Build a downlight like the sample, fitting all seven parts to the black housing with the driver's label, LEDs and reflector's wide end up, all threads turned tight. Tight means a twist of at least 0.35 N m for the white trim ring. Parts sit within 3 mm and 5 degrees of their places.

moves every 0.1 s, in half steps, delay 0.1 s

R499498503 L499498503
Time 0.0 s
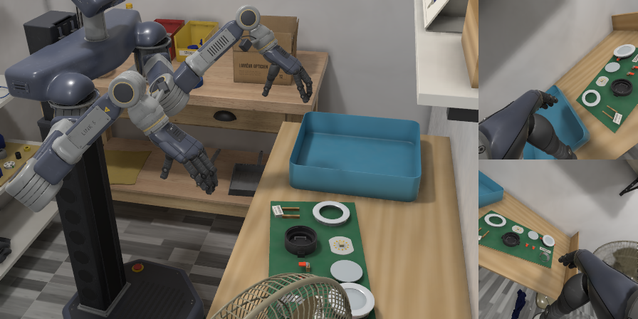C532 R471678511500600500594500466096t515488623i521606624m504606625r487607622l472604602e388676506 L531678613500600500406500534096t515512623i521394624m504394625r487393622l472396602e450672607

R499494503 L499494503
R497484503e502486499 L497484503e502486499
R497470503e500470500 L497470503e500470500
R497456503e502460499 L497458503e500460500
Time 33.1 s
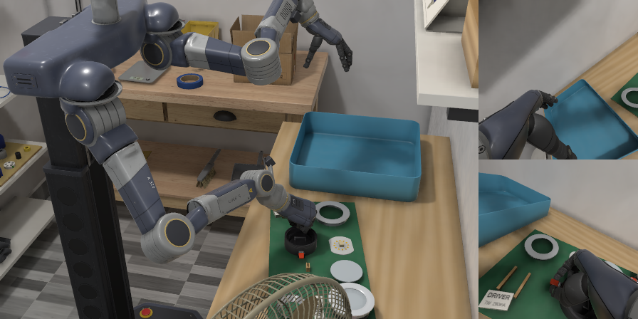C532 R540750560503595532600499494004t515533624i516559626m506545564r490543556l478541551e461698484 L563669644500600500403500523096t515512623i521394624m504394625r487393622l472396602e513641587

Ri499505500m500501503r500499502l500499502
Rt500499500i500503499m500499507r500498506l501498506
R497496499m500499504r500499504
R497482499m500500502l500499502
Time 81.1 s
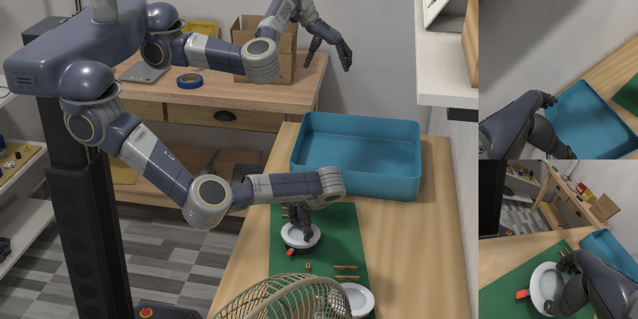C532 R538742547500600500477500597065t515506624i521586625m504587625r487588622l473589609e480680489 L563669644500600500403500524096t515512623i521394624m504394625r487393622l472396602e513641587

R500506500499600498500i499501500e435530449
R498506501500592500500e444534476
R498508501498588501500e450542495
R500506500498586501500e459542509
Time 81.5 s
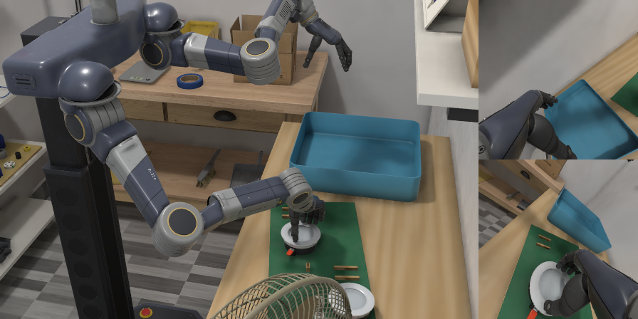C532 R538742547500600500548500588066t515506624i521587625m505587625r487588622l473589609e465688478 L563669644500600500403500523096t515512623i521394624m504394625r487393622l472396602e513641587

R499506498500588500500m499501501
R499506498500592500500
R499506498498596501500
R501506497498602501500m499501501e507538567
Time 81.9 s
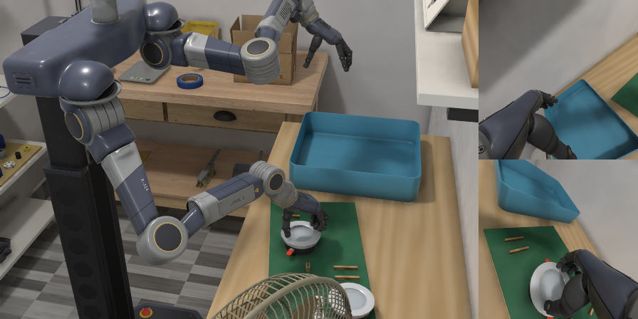C532 R538742547500600500592500540066t515506624i521588625m505587625r487588622l473589609e457698483 L563669644500600500403500523096t515512623i521394624m504394625r487393622l472396602e513641587

R501506496498612501500
R498506494498616501500e547506580
R496506495500616500500m498502501
R497506497500600500500
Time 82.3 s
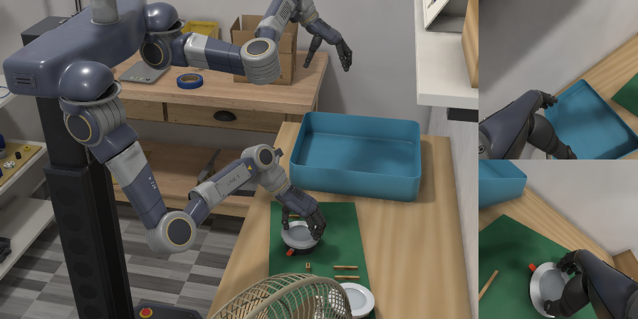C532 R539742547501600500592499462066t515506624i521588625m504587625r487588622l473589609e462704498 L563669644500600500403500523096t515512623i521394624m504394625r487393622l472396602e513641587

R495506497498576501500
R495500497499524503500e518490517
R495494497501470502500m500502500
R497492497501426502500
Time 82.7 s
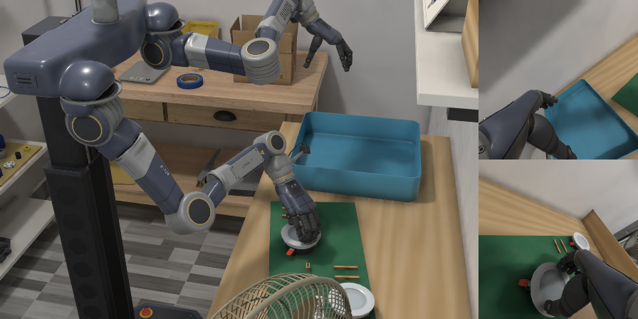C532 R539742547500600499563499422066t515507624i521588625m503587626r487588622l473589609e470701510 L564669644500600500403500524096t515512623i521394624m504394625r487393622l472396602e513641587

R497496499500400500500m501500499e450512424
R496498499500388500500m501499500
R496498501500384500500e457490419
R496498501500390500500
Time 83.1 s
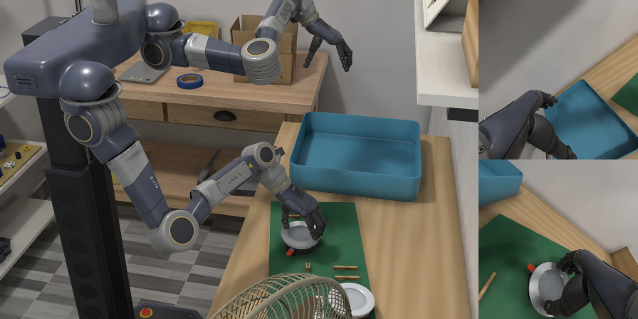C532 R539742547500600499598500479066t515507624i521588625m504588625r487588622l473589609e460704495 L563669644500600500403500524096t515512623i521394624m504394625r487393622l472396602e513641587

R497498499500396500500
R498498501503402501500
R499498498503408501500
R499498498503412501500
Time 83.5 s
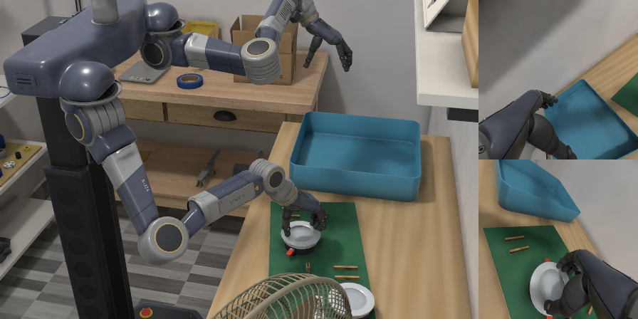C532 R538742547500600498583501555066t515507624i521588625m504588626r487588622l473589609e459696481 L563669644500600500403500523096t515512623i521394624m504394625r487393622l472396602e513641587

R498502501502422499500
R498506501502436499500
R498506501500482500500e514490504
R496506501501532502500
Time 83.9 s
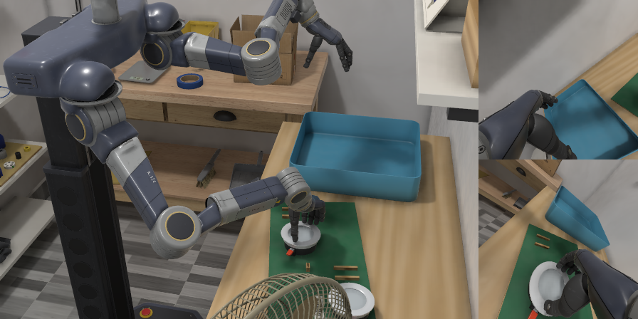C532 R539742547501600499539500592066t515507624i521588625m504587625r487588622l473589609e466689479 L563669644500600500403500523096t515512623i521394624m504394625r487393622l472396602e513641587

R496506499499562503500m500501500
R497506497499578503500
R499506498500584500500
R501506497500590500500i500499500
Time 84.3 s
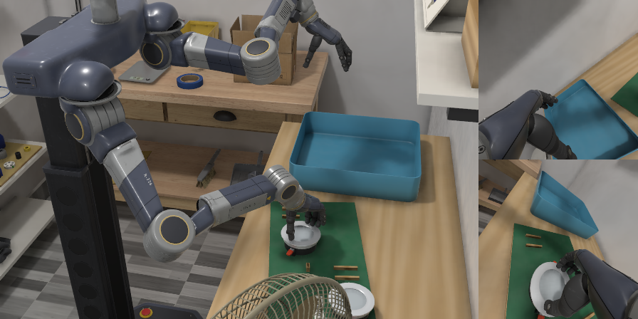C532 R538743547500600500570500571067t515507624i521588625m505588625r487588622l473589609e461692478 L563669644500600500403500523096t515512623i521394624m504394625r487393622l472396602e513641587

R501506497500596500500
R499506498498602501500m499500501e500542565
R499506498498608501500i501499500
R499506496499610498500e538512578
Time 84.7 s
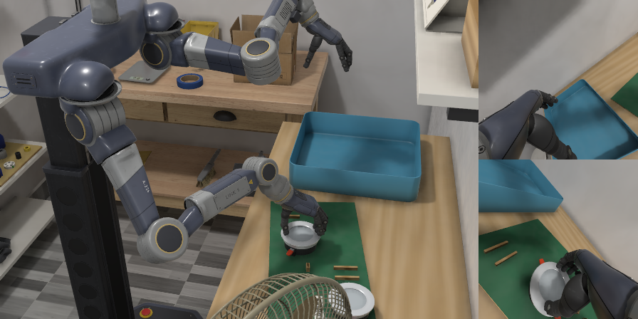C532 R539743547500600500600500510067t514506624i521588625m504588625r487588622l473589609e458702488 L563669644500600500403500523096t515512623i521394624m504394625r487393622l472396602e513641587

R498506494500610500500t501500500
R498506494500610500500
R497506497498612501500i499500500e562476587
R497506497498612501500
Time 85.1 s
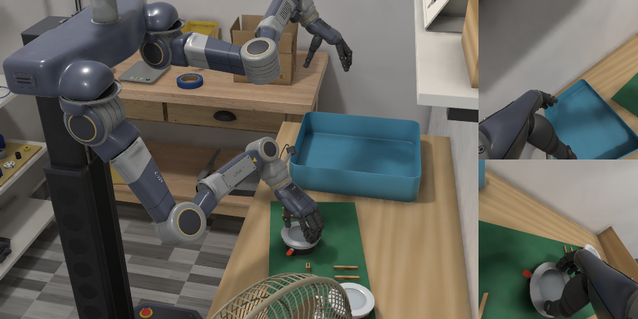C532 R539743547501600500576500435066t515506624i522587625m504587625r487588622l473589609e467702505 L563669644500600500403500523096t515512623i521394624m504394625r487393622l472396602e513641587

R495506497500606500500
R493506498500590500500t502502501
R494504500500564500500
R496498499500514500500m499501501
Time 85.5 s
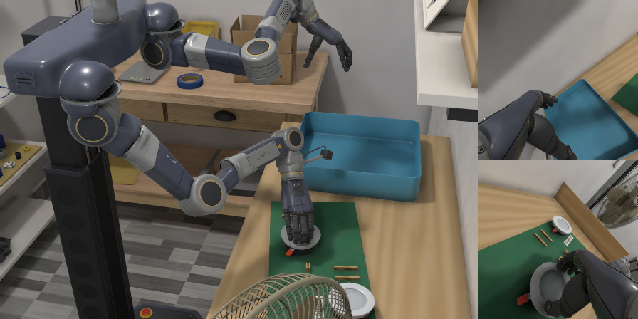C532 R539743546500600499511499401066t514506624i521587625m504587625r487588622l473589609e477695522 L564669644500600500403500523096t515512623i521394624m504394625r487393622l472396602e513641587

R497494497500464500500m499501501
R497492497499426498500e473526437
R497494499500404500500t499499499m501500499e463528419
R498498501500394500500m501499499
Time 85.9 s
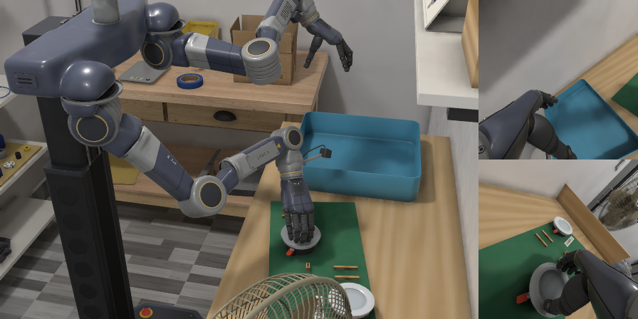C532 R539742546500600499529499404066t516507625i521587625m503589626r487588622l473589609e475697518 L564669644500600500403500523096t515512623i521394624m504394625r487393622l472396602e513641587

R498500501500394500500e446526417
R496500501500394500500
R496498501500394500500e448508422
R498498501500394500500
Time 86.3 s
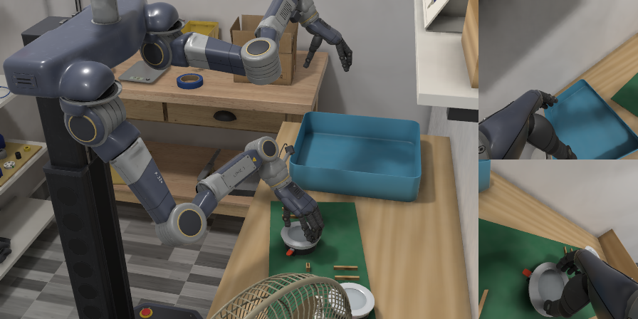C532 R539742547500600499589500454066t515506624i521587625m504588625r487588622l473589609e464703500 L563669644500600500403500523096t515512623i521394624m504394625r487393622l472396602e513641587

R500498500500394500500e474478426
R497498499500396500500
R497500499501402502500
R499500498501408502500
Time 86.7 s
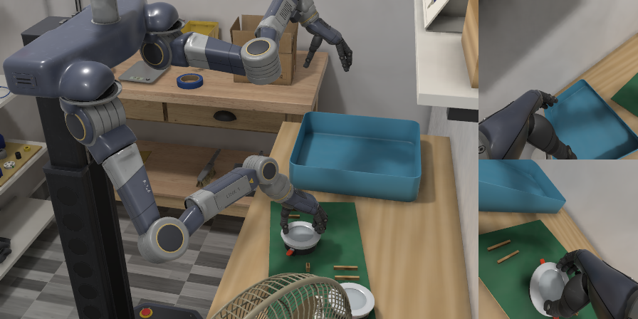C532 R538742547500600498595500532066t515506624i521587625m504588625r487588622l473589609e458699484 L563669644500600500403500523096t515512623i521394624m504394625r487393622l472396602e513641587

R501498496503412501500
R501496497503420501500
R502494499502430499500
R500496500502446499500
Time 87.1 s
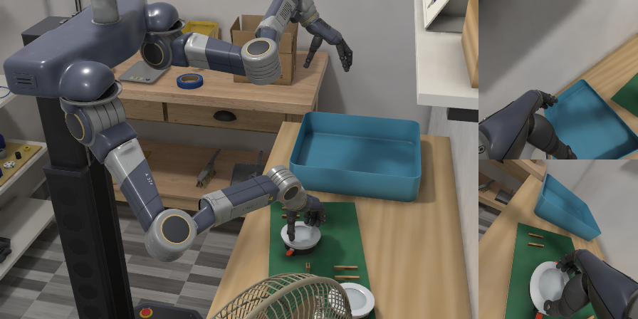C532 R538742547500600499555501584066t515506624i521587625m504588625r487588622l473589609e464689478 L564669644500600500403500523096t515512623i521394624m504394625r487393622l472396602e513641587

R498498501502472499500
hold
hold
R497504499
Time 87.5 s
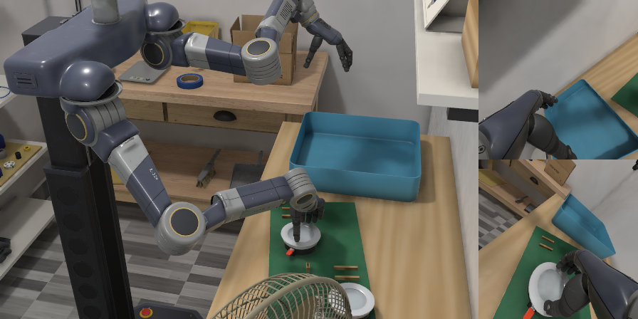C532 R538742547501600500532500595066t515506624i521587625m504588625r487588622l473589609e468688480 L564669644500600500403500523096t515512623i521394624m504394625r487393622l472396602e513641587

R499510498498504501500
R500510500498526501500e492502494
R498506501500550500500e477512488
R497506499500568500500i500501500e461538502
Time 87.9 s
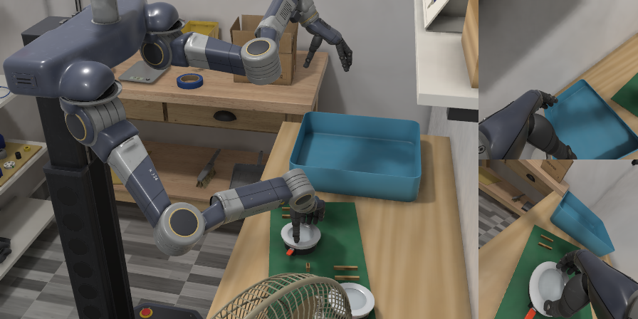C532 R539743547501600499540500592066t515506624i521586625m504587625r487588622l473589609e467688479 L563669644500600500403500523096t515512623i521394624m504394625r487393622l472396602e513641587

R497506499498580501500
R499506498498588501500
R501506497500592500500m499500501
R501506497500596500500
